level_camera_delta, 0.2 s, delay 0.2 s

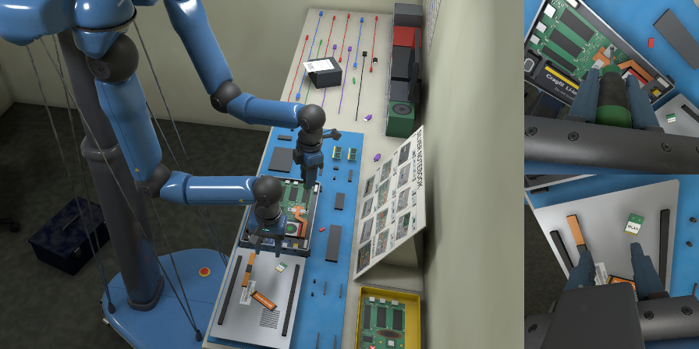R 4 1149 963, 0 100 0, 98 0 -20, 44. L 125 1092 1188, 0 100 1, 31 1 -95, 30. Base. Camera 1259, -1 67 74, 100 1 0

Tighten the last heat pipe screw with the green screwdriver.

R500500500 L500501501499587501490 B500500500
